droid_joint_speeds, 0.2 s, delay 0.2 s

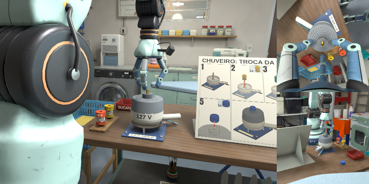R joints -11 4 115 -2 51 -126, 378 70 968, 1 0 -100, -74 67 0, 57, tips 0 -37 146, 31 18 147, -32 18 147. Torso joints 208. Base. Camera -176 -263 1079, 81 54 -21, 56 -83 2

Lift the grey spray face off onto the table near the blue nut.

[0.01, 0.09, 0.10, -0.01, -0.19, 0.00, 0.67, 0.000, 0.000, 0.000, -0.002, -0.006, 0.000, 0.003, -0.006, 0.000, 0.000, 0.000, 0.000, 0.00]
